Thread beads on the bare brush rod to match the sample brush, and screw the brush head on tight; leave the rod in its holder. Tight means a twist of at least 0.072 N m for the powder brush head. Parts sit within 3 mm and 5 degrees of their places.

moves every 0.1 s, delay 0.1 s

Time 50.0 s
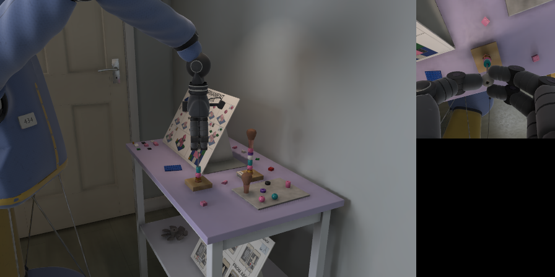C518 R494594522500600500508500400006t500485658i515513660m485513660e439474433

R499504501
R499504501
R499504501
R499503501
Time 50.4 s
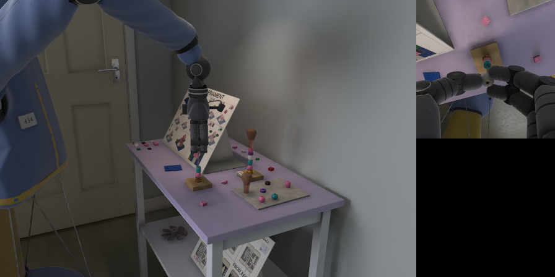C518 R494597522500600500508500400006t500485658i515513660m485513660e439475433

R499502501
hold
hold
hold
R499510501
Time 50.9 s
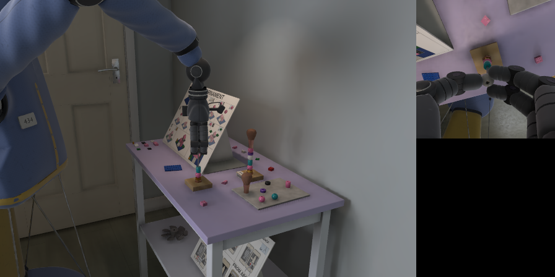C518 R494597522500600500508500400006t500485658i515513660m485513660e440476433

R499521501
R500524501
R500519501
R499512501
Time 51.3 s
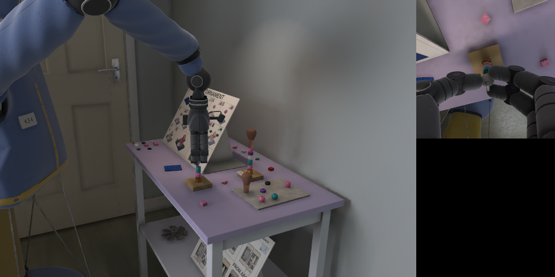C518 R494607522500600500508500400006t500485658i515513660m485513660e443481433

R498506501
hold
R499500501
hold
